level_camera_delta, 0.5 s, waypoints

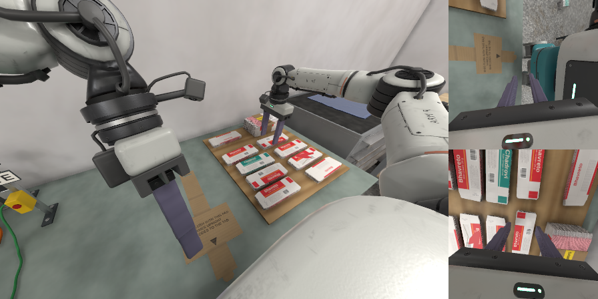R 205 391 562, 0 100 0, -47 0 88, 68. L -57 245 90, 27 91 -32, 59 -42 -69, 32. Base. Camera 1314, 0 64 77, 100 0 0

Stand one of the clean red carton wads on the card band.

R500500500500500500500 L562518560491433484500 B500500500
